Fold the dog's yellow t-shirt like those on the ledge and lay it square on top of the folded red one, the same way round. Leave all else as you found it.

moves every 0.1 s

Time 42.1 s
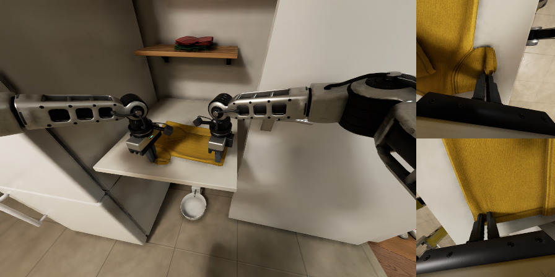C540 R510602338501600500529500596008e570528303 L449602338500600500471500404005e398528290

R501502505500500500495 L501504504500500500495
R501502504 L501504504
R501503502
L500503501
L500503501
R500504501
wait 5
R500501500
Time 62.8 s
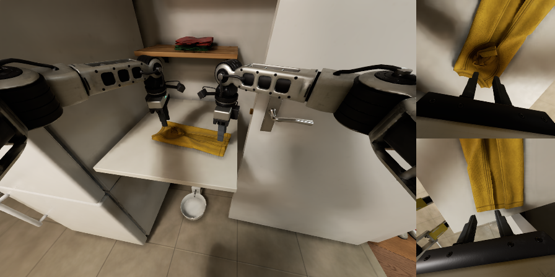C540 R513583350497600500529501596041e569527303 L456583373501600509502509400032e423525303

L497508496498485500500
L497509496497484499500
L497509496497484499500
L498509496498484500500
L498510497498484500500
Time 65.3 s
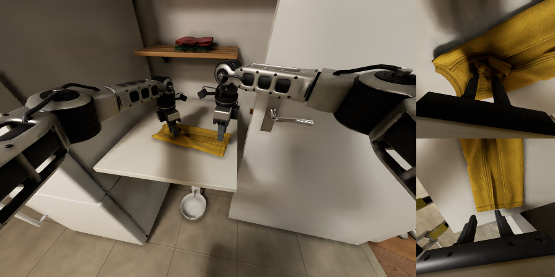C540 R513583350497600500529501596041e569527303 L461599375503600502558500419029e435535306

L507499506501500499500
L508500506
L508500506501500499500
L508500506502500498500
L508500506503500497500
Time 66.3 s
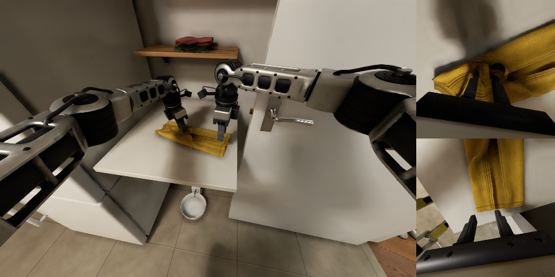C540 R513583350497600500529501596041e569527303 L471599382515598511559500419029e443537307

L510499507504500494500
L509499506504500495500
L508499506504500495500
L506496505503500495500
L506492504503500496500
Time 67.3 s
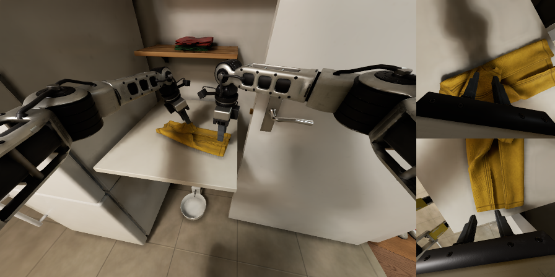C540 R513583350497600500529501596041e569527303 L475588385528594520559500419029e436534307

L499496499
hold
hold
hold
hold
L493500500500500500503
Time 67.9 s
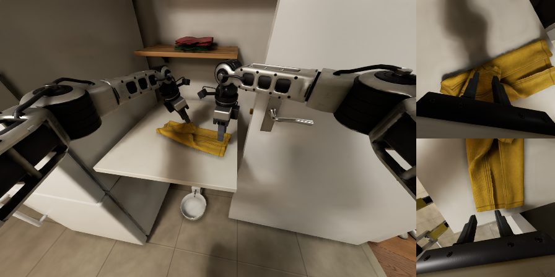C540 R513583350497600500529501596041e569527303 L475588385528594520558500419030e435533306

L486500500500500500505
L482501501
L481501501500500501500
L479502501499500501500
L479502501499500501505
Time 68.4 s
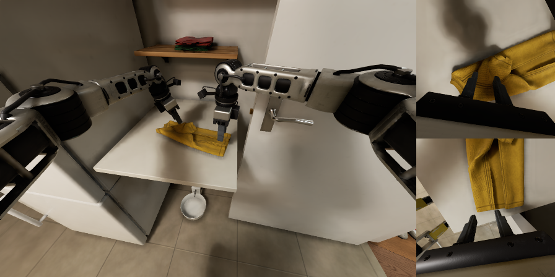C540 R513583350497600500529501596041e569527303 L465589385527594519558500419039e430534306

L481503501
L482503500500500501503
L485504500
L489505500499499501500
L494505501
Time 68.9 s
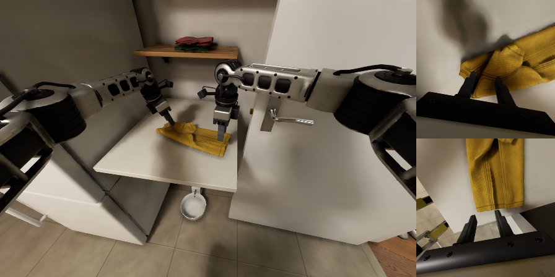C540 R513583350497600500529501596041e569527303 L456591386525595518559500419042e427535305

L498506500
L499508500
L499510500
L500512500
L500512500
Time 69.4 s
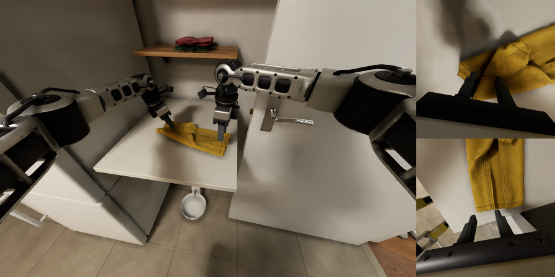C540 R513583350497600500529501596041e569527303 L456596386525595518559500419042e428537305

L500510500
L500509500
hold
hold
hold
hold
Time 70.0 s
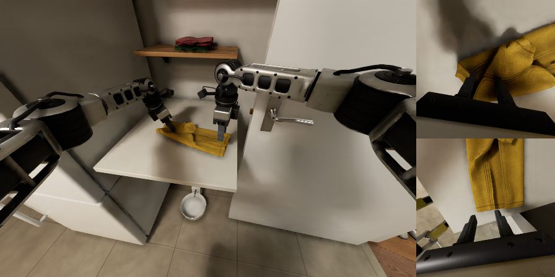C540 R513583350497600500529501596041e569527303 L456599386525595518559500419042e429539305

L500502500
L500504500500500500493
hold
hold
L500501500500500500492
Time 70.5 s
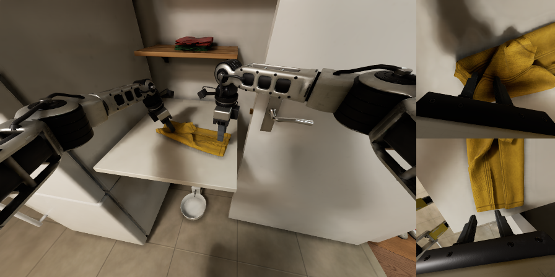C540 R513583350497600500529501596041e569527303 L456600386525595518559500419027e429540305

hold
L500501500500500500493
hold
L500500500500500500493
hold
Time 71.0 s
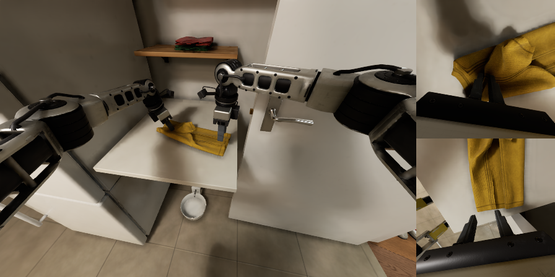C540 R513583350497600500529501596041e569527303 L456600386525595518559500419013e429540305

L500500501500500500495
hold
hold
hold
L500501500500500501495
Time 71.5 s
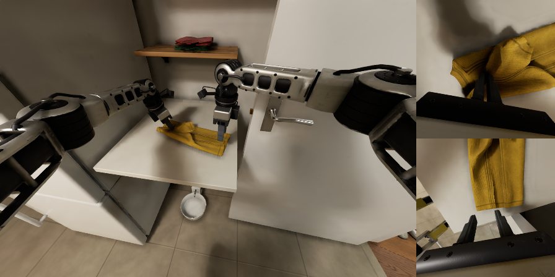C540 R513583350497600500529501596041e569527303 L456600386525595518559500419003e429540305

hold
hold
hold
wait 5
L499497499
L499494499500499500500
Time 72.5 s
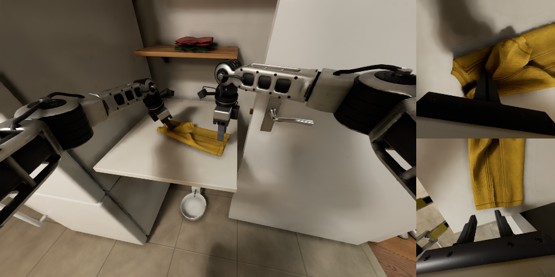C540 R513583350497600500529501596041e569527303 L456599385524595518559500420003e429539305

L499493498500498500500
L498492497500498500500
L497492497499497500500
L498492496499497500500
L498493496499497501500
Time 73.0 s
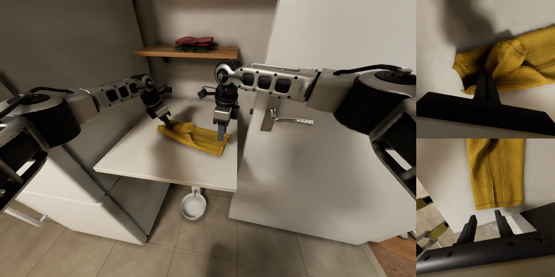C540 R513583350497600500529501596041e569527303 L455595384523595519563500423003e424537304

L496493495499496501500
L495494493499496501500
L494495492498495502500
Re500500500 L493496490498494502500e489490496
L493497489498494502500
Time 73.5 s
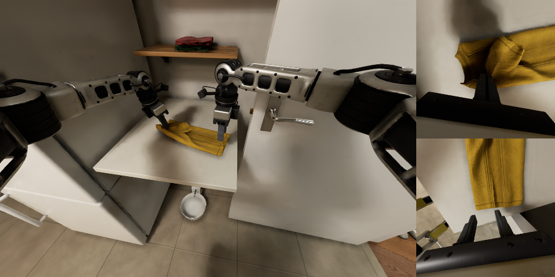C540 R513582350497600500529501596041e569526303 L452592379518597518570500429003e418532302

L492497488497494502500
L493498488497494502500
L493499489498494502500
L494500490498494502500
L494500491497494502500
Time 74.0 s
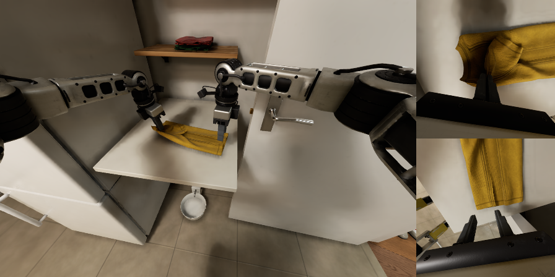C540 R513582350497600500529501596041e569526303 L448591373513598515578500438003e412529299

L495501492497495502500
L495502493497495502500
L495502493497495502500
L496502493498495501500
L496503494498496501500
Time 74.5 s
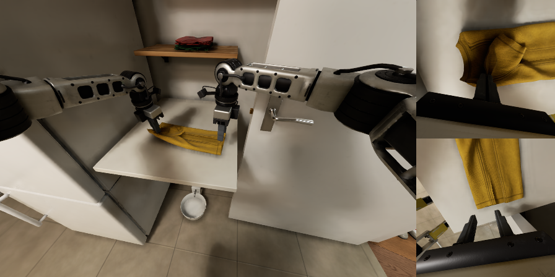C540 R513582350497600500529501596041e569526303 L445592369508599512584499445003e410528298

L497504495498496501500
L497504495498496501500
L497504495498497501500
L498503497499498501500
L499502498
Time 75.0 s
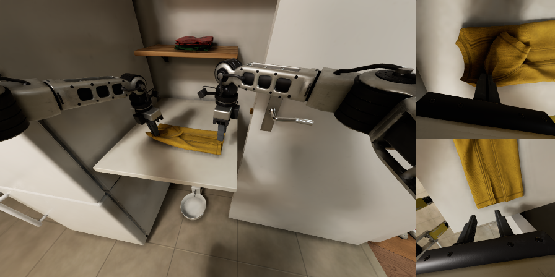C540 R513582350497600500529501596041e569526303 L444594367506599509587500450003e410528298

hold
hold
hold
R496501505501499501503
R491501509501499502508
R488502511501498503500
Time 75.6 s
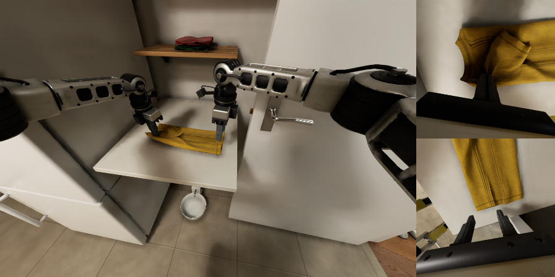C540 R511583352496600501528501596049e567527303 L444594367506599510587500450003e409528298

R486503513501498503506
R486505514501498503500
R486506514501497504507
R487507513501497504500
R487507512502497504507
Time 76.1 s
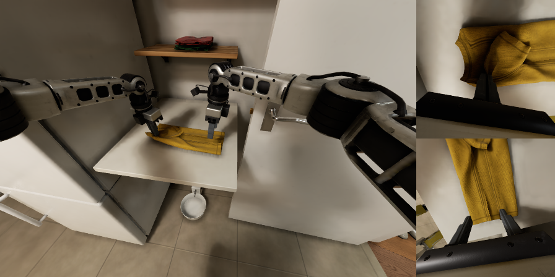C540 R503585359489599501523501597062e557530304 L444594367506599510587500450003e409528298

R488508511502497504500
R490509509502497504500
R492510506501498503500
R494510505
R496512504
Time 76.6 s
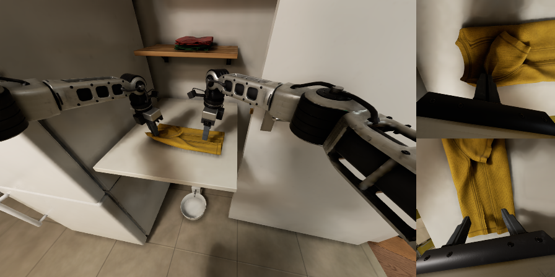C540 R498590363483599503519500598069e551534304 L444594367506599510587500450003e409528298

R497513503
R497513502
R498513502
R499512501
R499510501
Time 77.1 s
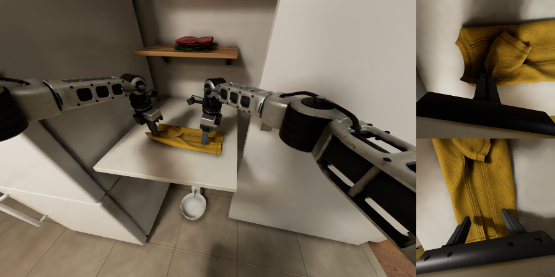C540 R497597364483599503519500598069e547538303 L444594367506599510587500450003e409528298

hold
hold
R500500500
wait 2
R500502500
R500504500
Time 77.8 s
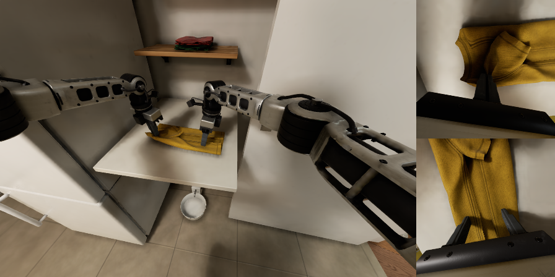C540 R497599365483599503519500598069e546539303 L444594367506599510587500450003e409528298

R500505500
R500504500
hold
hold
R500501500
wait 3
R500501500
hold
hold
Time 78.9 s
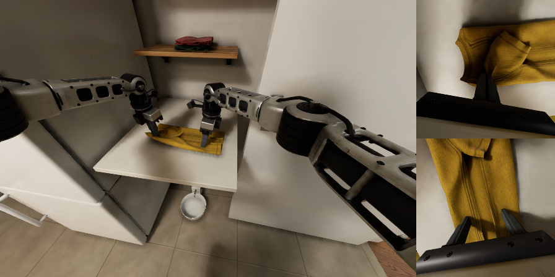C540 R497601365483599503519500598069e546540303 L444594367506599510587500450003e409528298

L499500498499498501500
L498501496499497501500
L498501495498497501500
L498502494498497501500
R500502500 L499502494498497501500
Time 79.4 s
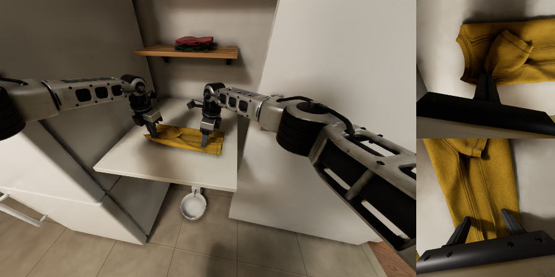C540 R497601365483599503519500598069e546540303 L443595364504600507589500454003e409528297

R500501500 L498502494498496501500
L498503495498496501500
L498503495498496501500
L498504496497496501500
L498504497498496501500
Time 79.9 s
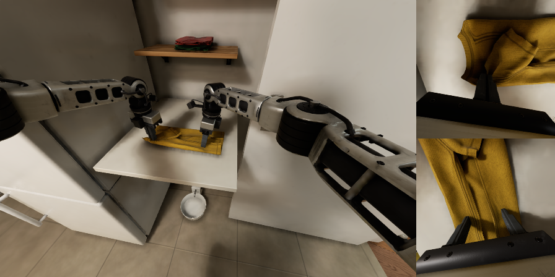C540 R497601365483599503519500598069e546540303 L442597362502600503592500461003e408528297

L499504498498497501500
L499504498498498501500
L500504499
R500502500 L500504500499499501500
L499504500499498501500
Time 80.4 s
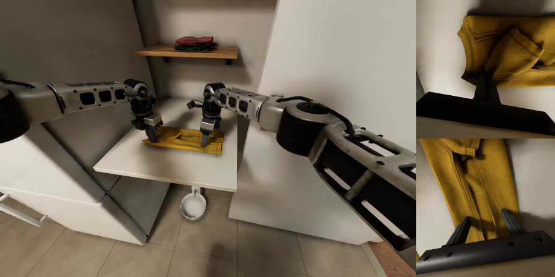C540 R497601365483599503519500598069e546540303 L442599361500600500593500464003e410529298

R500501500 L499503499
hold
R500502500
hold
L500500501499500500500
hold
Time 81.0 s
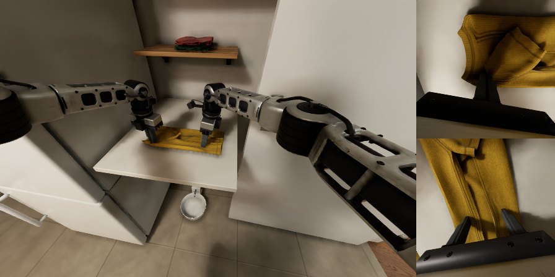C540 R497601365483599503519500598069e546540303 L442599361500600499594500465003e410530298

hold
R500501500
L500501500500500500510
L499501500500500500509
L497500501500500500513
L495500501
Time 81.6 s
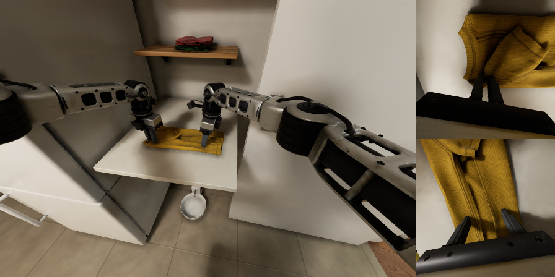C540 R497601365483599503519500598069e546540303 L441599361499600499594500465012e410530298

L494500501500500500524
L493500502
L494498502500500500528
L496494501
L497489501
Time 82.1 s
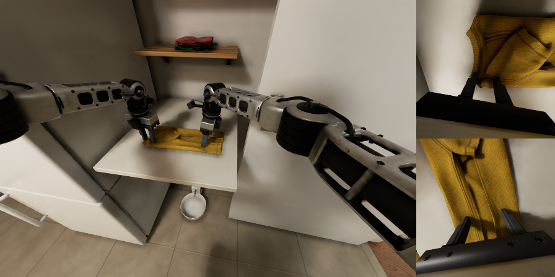C540 R497601365483599503519500598069e546540303 L438598362500600499594500465040e409529298

L499482503
L501477505500499500500
L503476509500497500500
L504478512500495500500
L503487508
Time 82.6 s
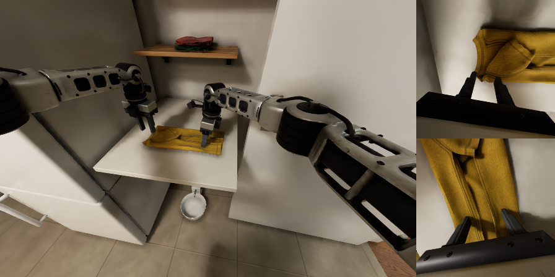C540 R497601365483599503519500598069e546540303 L439587366500600500595500469040e412525299

hold
hold
hold
hold
L499503503500498499500
L498506507500496498496
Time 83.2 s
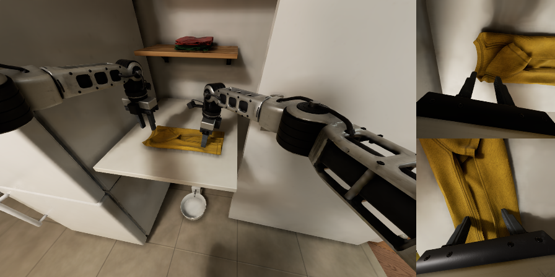C540 R497601365483599503519500598069e546540303 L439586367500600500596500471040e413525300

L498508509499496497500
L498509509499495496500
L498510508499494496497
L498510507500494496494
L499511506500494495500
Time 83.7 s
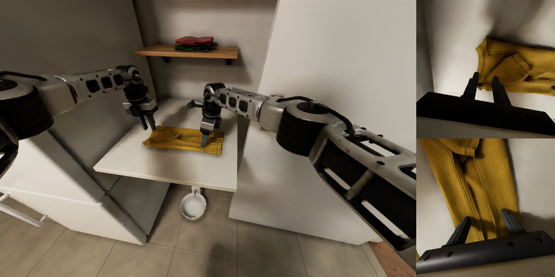C540 R497601365483599503519500598069e546540303 L437591371507600499598492481030e417530302

L500511504499494495500
L500511503499496497500
L500511501
L500510500
L500509500
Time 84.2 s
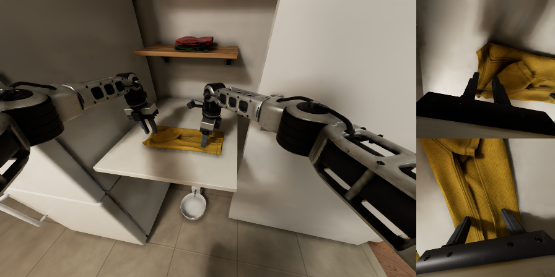C540 R497601365483599503519500598069e546540303 L438597372512599498598487487030e419534302

L501508500
L501507500
L500504500
hold
hold
hold
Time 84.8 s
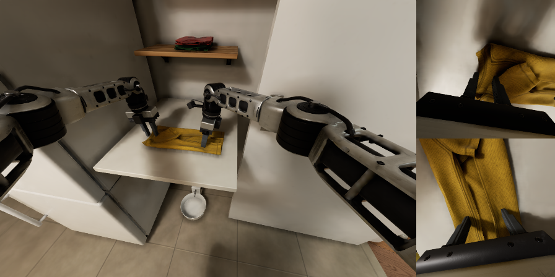C540 R497601365483599503519500598069e546540303 L438600372512599498598488487030e419535303

L500503500
L500504501
L500504501
L501504500
hold
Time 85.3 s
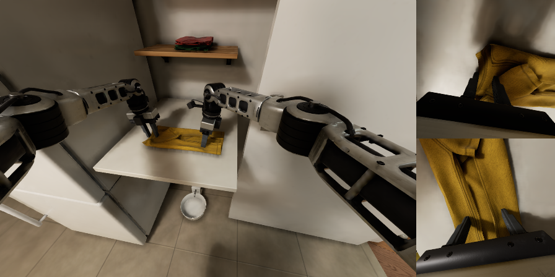C540 R497601365483599503519500598069e546540303 L438601372512599498598487487030e420536303

L500502500
L500503500
hold
L500503500
L500504500
hold
R500502500
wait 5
L500504500500500500496
L501504500
hold
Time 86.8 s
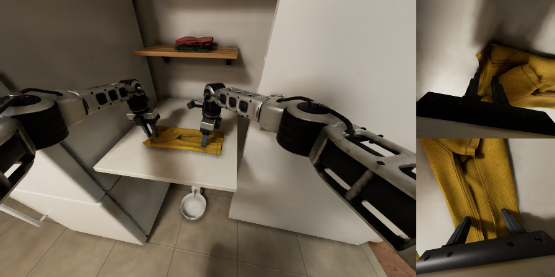C540 R497601365483599503519500598069e546540303 L438602372512599499598488487026e420536303

hold
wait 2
L502504500500500500496
hold
L503504499
hold
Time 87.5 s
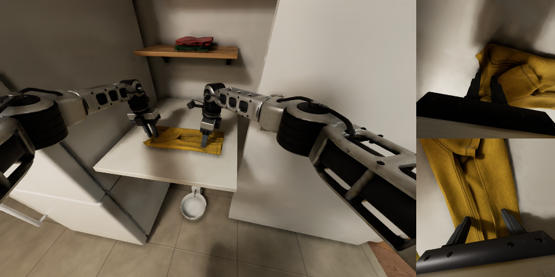C540 R497601365483599503519500598069e546540303 L439602372512599499598488487022e419536303

hold
L501503500499500499500
L501503500499500499496
L502504499
hold
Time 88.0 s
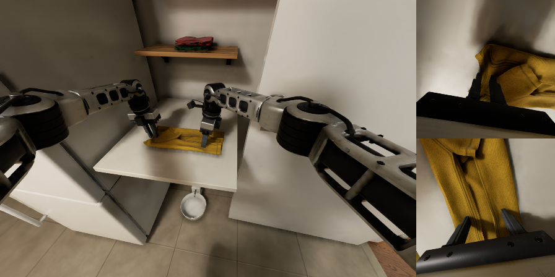C540 R497601365483599503519500598069e546540303 L439602372512599499598488487018e420536303

L502504500
hold
hold
L501503499500500500496
L502504499
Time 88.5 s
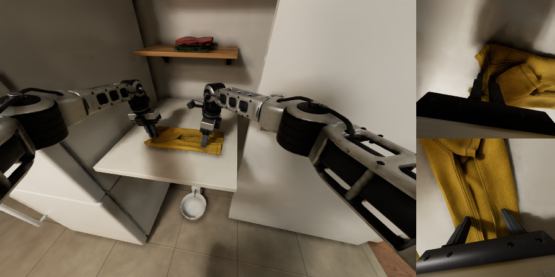C540 R497601365483599503519500598069e546540303 L439602372512599499598488487014e420536303

L502504500
hold
L502503499
hold
L501504500499500500494
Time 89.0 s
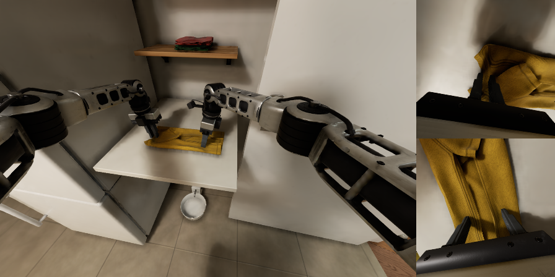C540 R497601365483599503519500598069e546540303 L440602372512599499598488487012e419536303

L502504500
L504503499
hold
hold
L501504500500500499500
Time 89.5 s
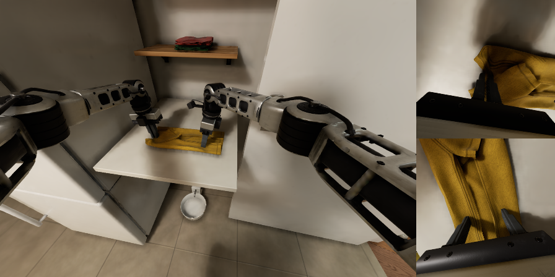C540 R497601365483599503519500598069e546540303 L440602372512599499598488487006e420536303

L501504500500500499495
hold
L501503500
hold
hold
R500502500 L501504500
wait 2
L499504500500500500509
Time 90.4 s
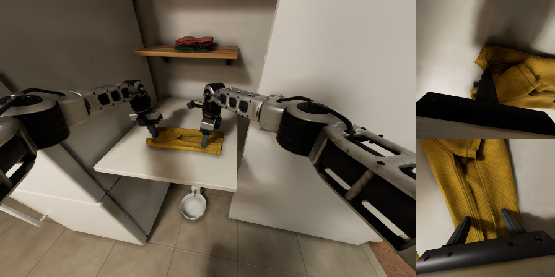C540 R497601365483599503519500598069e546540303 L441602372512599499598488487000e420536303

R500503500 L497504500500500500514
L495504500
R500502500500500500500 L494504500499500500507
L494504500
L495504500500500501507
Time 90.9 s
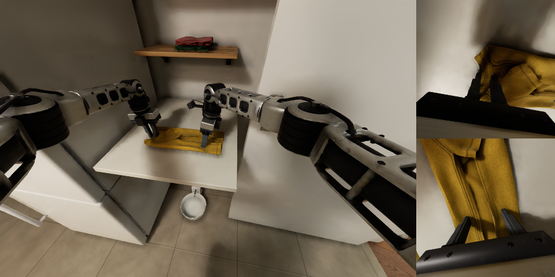C540 R497601365483598504519500598069e546540303 L439601372513599499598487487027e420536303

L495504500
L495504500499500500504
L495504500
L497504500
R500501500 L497501500
